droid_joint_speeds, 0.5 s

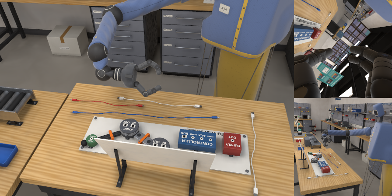R joints 73 40 -72 86 -61 69 -2, 729 -34 267, -54 84 -6, -51 -27 81, 44, tips 0 -40 166, 15 27 160, -15 27 160. Torso joints 716. Base. Camera 1448 573 1028, -53 -51 -68, -66 75 -5

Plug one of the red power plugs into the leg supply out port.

[0.51, 0.20, -0.78, 0.01, 0.05, -0.17, -1.14, 0.82, 0.000, 0.023, -0.004, 0.000, -0.004, 0.001, 0.000, -0.004, 0.001, 0.000, 0.000, 0.000, 0.000]
